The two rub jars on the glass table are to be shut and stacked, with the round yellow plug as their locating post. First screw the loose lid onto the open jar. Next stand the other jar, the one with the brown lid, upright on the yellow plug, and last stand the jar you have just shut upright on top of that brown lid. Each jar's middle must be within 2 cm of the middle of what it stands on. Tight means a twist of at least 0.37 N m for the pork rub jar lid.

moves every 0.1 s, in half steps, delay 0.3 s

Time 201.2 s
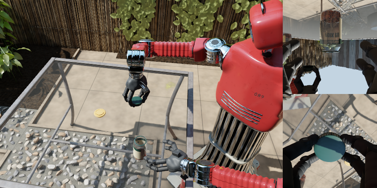C541 R501687451501600500420501441035t519475645i518525646m482527646r482473646e512660529 L524712398434542562431500427104t518560647i518440646m482440646r482560647e635660330

R518494399498452501500e494444418
R516492406498456501500i501464483m501462483r501537483e500458416
R512492430498466501500i501464483m501462483r501537483e503482434
R510494455498478501500i501464483m501462483r501537483
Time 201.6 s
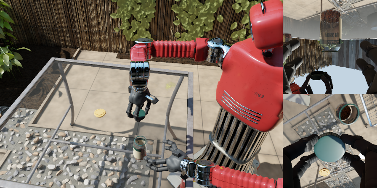C541 R505686426501600500450501413035t519475645i518525646m482527646r482473646e508646505 L524712398434542562431500427104t518560647i518440646m482440646r482560647e635660330

R506496477498488501500i501464483m501462483r501537483
Ri501464483m501462483r501537483
Ri501464483m501462483r501537483
Ri502464483m502462483r502537483
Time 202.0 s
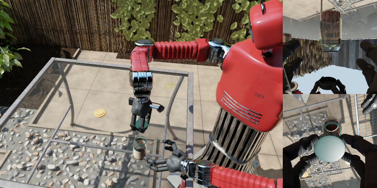C541 R507685414501600500468500405035t519475645i518525646m482527646r482473646e509643494 L524712398434542562431500427104t518560647i518440646m482440646r482560647e635660330

Ri502464483m502462483r502537483 Lt500499500i500502500m500502500
R501510502500496500500i502464483m502462483r502537483 L492504509t500495500i500505500m500505500r500496500
R496530501501490502500i502464483m502462483r502537483 L479514521t500492500i500508500m500508500r500493500
R492552502501486502500i502464483m502462483r502537483 L461528537t500490500i500510500m500510500r500490500
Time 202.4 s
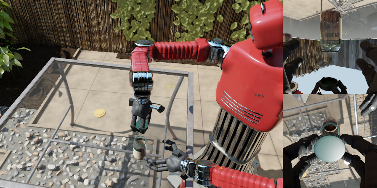C541 R507685414501600500468500405035t519475645i518525646m482527646r482473646e509643494 L524712398434542562431500427104t518560647i518440646m482440646r482560647e635660330

R492566500500484500500i502464483m502462483r502537483 L447538547t500492500i500506501m500506501r500489500
R496560501500488500500i502464483m502462483r502537483 L443540553t500494500i500506501m500506501r500495500
R499542502i502464483m502462483r502537483 L443538553t500499500i500502500m500502500r500499500
R501518502i502464483m502462483r502537483 L458530540t500498500i500514499m500514499r500488499
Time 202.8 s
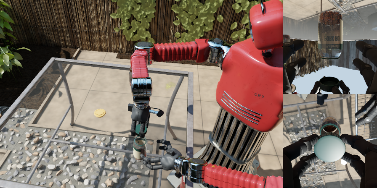C541 R506696414500600500477500403035t519475645i518525646m482527646r482473646e509648495 L516718405434542562431500427084t518549647i518450646m482450646r482550647e626665336

R502504501i502464483m502462483r502537483 L473520527t500504500i500501500m500501500r500498500
Ri502464483m502462483r502537483 L486506510t500501500i500499500m500499500
Ri502464483m502462483r502537483 L497500505t500498500i500496500m500496500r500504500
Rt498525490i502464483m502462483r502537483 Lt500497500
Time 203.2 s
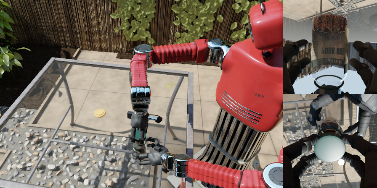C541 R505702414500600500479500402035t519475645i518525646m482527646r482473646e509651496 L507725413434542562431500428073t518547647i518458646m482458646r482543646e617671344

Ri502464483m502462483r502537483
Ri502464483m502462483r502537483 Li500501500m500501500r500499500
Ri502464484m502462484r502537484 Lt500496500i500504500m500504500r500496500
Ri502464484m502462484r502537484 Lt500495500i500505500m500505500r500495500
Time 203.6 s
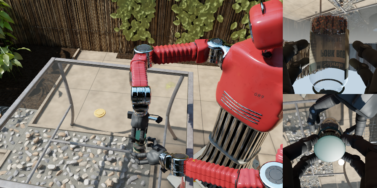C541 R506702414500600500479500402035t519474645i518525646m482527646r482473646e509651496 L506726414434542562431500427076t518546647i518454647m482454647r482546646e616672346

Ri502464484m502462484r502537484 Lt500495500i500505500m500505500r500495500
Ri502464483m502462483r502537483 Lt500495500i500505500m500505500r500495500
Ri502464483m502462483r502537483 Lt500495500i500505500m500505500r500495500
Ri502464483m502462483r502537483 Lt500495500i500505500m500505500r500495500
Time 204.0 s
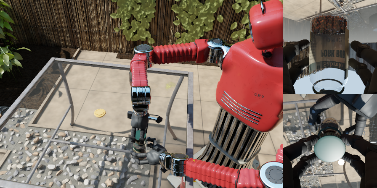C541 R505702414500600500479500402035t519474645i518525646m482527646r482473646e509651496 L506726414434542562431500427067t518542647i518459647m482459647r482541646e616672346

Ri502464483m502462483r502537483 Lt500499500i500501500m500505500r500495500
Ri502464484m502462484r502537484 Lt500498500i500503500m500503500r500497500
Ri502464484m502462484r502537484 Lt500486497i500520496m500519496r500481496
Ri502464483m502462483r502537483 Lt500475493i500535490m500534490r500467490
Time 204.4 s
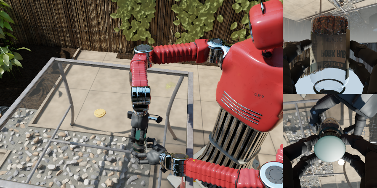C541 R505702414500600500479500402035t519474645i518525646m482527646r482473646e509651496 L506726414434542562431500427061t518538647i518461647m482462647r482537647e616672346

Ri502464483m502462483r502537483 Lt500470491i500541486m500540486r500460486
Ri502464483m502462483r502537483 L501498502i500541486r500462487
Ri502464484m502462484r502537484 L499498502499500498500t500472492
Ri502464484m502462484r502537484 L499498504497500497500
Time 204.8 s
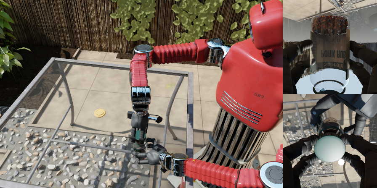C541 R505702414500600500479500402035t519474645i518525646m482527646r482473646e509651496 L506726414434543562431500427057t518536646i518463646m482465646r482534646e616672346

Ri502464483m502462483r502537483
Ri502464483m502462483r502537483
Ri502464484m502462484r502537484 L501498502500500500500
Ri502464484m502462484r502537484
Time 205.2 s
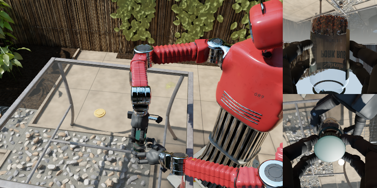C541 R505702414500600500479500402035t519474645i518525646m482527646r482473646e509651496 L506726414435545561431500427057t519536646i518463646m482465646r482534646e614670346

Ri502464484m502462484r502537484
R502500499i502464483m502462483r502537483
R506506498i502464483m502462483r502537483
R506508498i502464484m502462484r502537484
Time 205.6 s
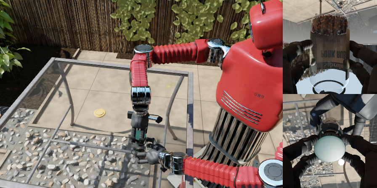C541 R505702414500600500479500402035t519474645i518525646m482527646r482473646e509651496 L506726414435545561431500427057t519536646i518463646m482465646r482534646e614670346

R504504501i502464484m502462484r502537484
R502502501i502464483m502462483r502537483
R501504502i502464483m502462483r502537483
R500504500i502464484m502462484r502537484
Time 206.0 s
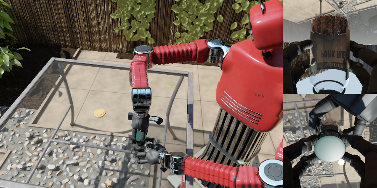C541 R506704414500600500479500402035t519474645i518525646m482527646r482473646e509652495 L506726414435545561431500427057t519536646i518463646m482465646r482534646e614670346

R500504500i502464484m502462484r502537484
R502502501i502464484m502462484r502537484
Ri502464483m502462483r502537483
Ri502464483m502462483r502537483
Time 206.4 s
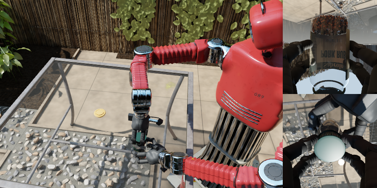C541 R506705413500600500479500402035t519474645i518525646m482527646r482473646e509653495 L506726414435545561431500427057t519536646i518463646m482465646r482534646e614670346

Ri502464484m502462484r502537484
Ri502464484m502462484r502537484
R500500500i502464484m502462484r502537484
R500504500i502464483m502462483r502537483
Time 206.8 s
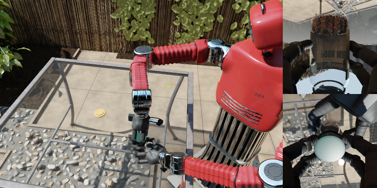C541 R506706414500600500479500402035t519474645i518525646m482527646r482473646e509653495 L506726414435545561431500427057t519536646i518463646m482465646r482534646e614670346

R502504501500516500500i502464483m502462483r502537483
R502502501498540501500i502464484m503462484r502537484
R500502500498558501500i503464484m503462484r502537484
R500502500500568500500i503464484m503462484r503537484
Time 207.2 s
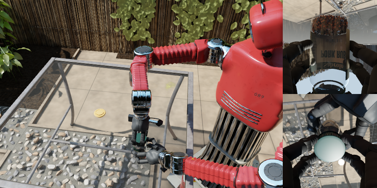C541 R506707414500600500475500403035t519474645i518525646m482527646r482473646e509654495 L506726414435545561431500427057t519536646i518463646m482465646r482534646e614670346

R500502500499572498500i503464483m503462483r503537483
R500500500499574498500i503464483m503462483r503537483
R500502500500574500500i503464484m503462484r503537484
R502502499500574500500i503464484m503462484r503537484
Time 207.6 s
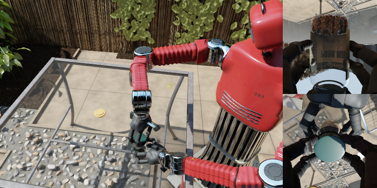C541 R506707413500600500433500426035t519474645i518525646m482527646r482473646e509654496 L506726414435545561431500427057t519536646i518463646m482465646r482534646e614670346

R502502499500574500500i503464484m503462484r503537484
R500502500500576500500i503464484m503462484r503537484
R500500500498574501500i503464484m503462484r503537484
R501500502498574501500i503464484m503462484r503537484
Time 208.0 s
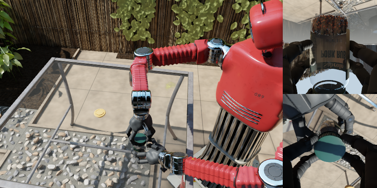C541 R506707413500600500406500467035t519474645i518525646m482527646r482473646e509655495 L506726414435545561431500427057t519536646i518463646m482465646r482534646e614670346

R501502502500572500500i503464484m503462484r503537484
R500500500500572500500i503464484m503462484r503537484
R500500500500574500500i503464484m503462484r503537484
R500502500498576501500i503464484m503462484r503537484
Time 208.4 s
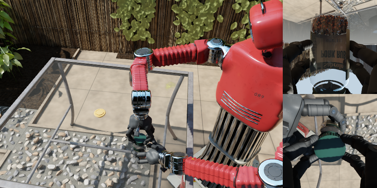C541 R506707413500600500404500528035t519474645i518525646m482527646r482473646e509656495 L506726414435545561431500427057t519536646i518463646m482465646r482534646e614670346

R500502500498574501500i503464484m503462484r503537484
R501502502499574498500i503464484m503462484r503537484
R501502502499574498500i503464484m503462484r503537484
R502502499498574501500i503464484m503462484r503537484
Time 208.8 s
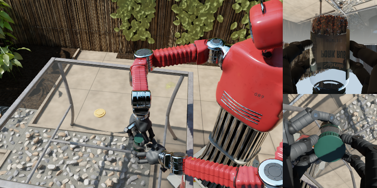C541 R506707413500600500433500574035t519474645i518525646m482527646r482473646e509657495 L506726414435545561431500427057t519536646i518463646m482465646r482534646e614670346

R502502501498576501500i503464484m503462484r503537484
R501500502500574500500i503464484m503462484r503537484
R501500502500574500500i503464484m503462484r503537484
R502502499498574501500i503464484m503462484r503537484
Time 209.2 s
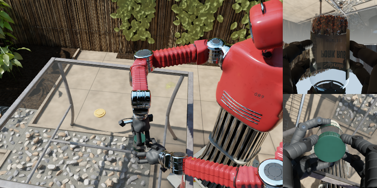C541 R506707414500600500476500597035t519474645i518525646m482528646r482473646e509658495 L506726414435545561431500427057t519536646i518463646m482465646r482534646e614670346

R502502501498576501500i503464484m503462484r503537484
R501502502500572500500i503464484m503462484r503537484
R500500500500574500500i503464484m503462484r503537484
R502500501498574501500i503464484m503462484r503537484
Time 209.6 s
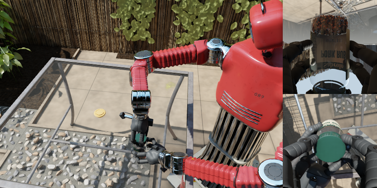C541 R506707414500600500538500592035t519474645i518525646m482527646r482473646e510660495 L506726414435545561431500427057t519536646i518463646m482465646r482534646e614670346

R502502501498574501500i503464484m503462484r503537484
R501502502500568500500i503464484m503462484r503537484
R502502499500560500500i503464484m503462484r503537484
R502502499498558501500i503464484m503462484r503537484
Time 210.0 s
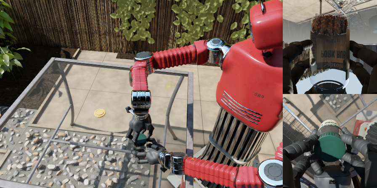C541 R506707414500600500581500558035t519474645i518525646m482528646r482473646e510661495 L506726414435545561431500427057t519536646i518463646m482465646r482534646e614670346

R502502501498556501500i503464484m503462484r503537484
R501500502500556500500i503464484m503462484r503537483
R500500500500556500500i503464484m503462484r503537484
R502502499500556500500i503464484m503462484r503537484
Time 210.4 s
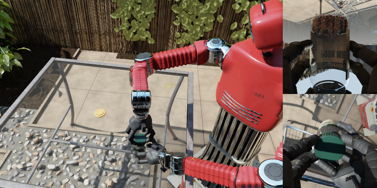C541 R506707414500600500598500518035t519474645i518525646m482527646r482473646e510663495 L506726414435545561431500427057t519536646i518463646m482465646r482534646e614670346

R502502501498558501500i503464484m503462484r503536484
R500498500500488500500i503464484m503462484r503536484 L500498500500500500500
Ri503464484m503462484r503536484
Ri503463483m503462483r503537483
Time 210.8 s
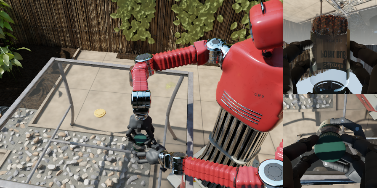C541 R506707414500600500598500483035t518474645i518525646m482528646r482474646e510663494 L506726414436545562430500428057t518536646i518463646m482466646r482534646e614670347

Ri503463484m503462484r503538483
Ri503463483m503462483r503537483
Rt499518494i502473490m502472490r502527490 Lt500480495i500530492m500527492r500473492
Rt500505498i501492498m501491498r501509498 Lt500494499i500509499m500508499r500492499
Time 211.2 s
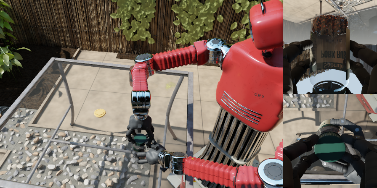C541 R506707414500600500600500491035t519475645i518526646m482527646r482473646e510663494 L505726414435545561431500427057t519536646i518463646m482466646r482534646e614669347

R501498502t500499500i500500501m500500501r500500501 Lt500501500i500500501m500500501r500500501
Ri500501500m500501500r500500501 L502498501i500499500m500499500r500500501
Rr500500499 Lr500500499
Rt500500499i500500499m500501499r500500499 Lt500501500i500500499m500500499r500500499
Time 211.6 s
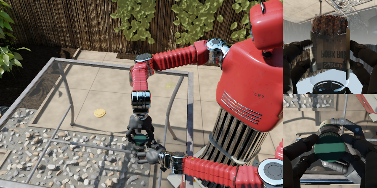C541 R506707414500600500600500492038t519473646i518527646m482528646r482471646e510663494 L506726414435545561431500427060t519537646i518462646m482465647r482535646e614669347

R502494501t499497500i500502500m500503500r500498500 Lt500503500i500498500m500498499r500502499
R502472501t499492500i500508500m500507500r500493500e496476501 Lt500507500i500493500m500492500r500508500
R501446504t499486501i500512500m500511500r500488500e492454502 L504494499t500510500i500490500m500487500r500512500
R501418510499494502500t500487501i500513500m500511500r500488500e492434509 L515484487t500510500i500489500m500487500r500513500
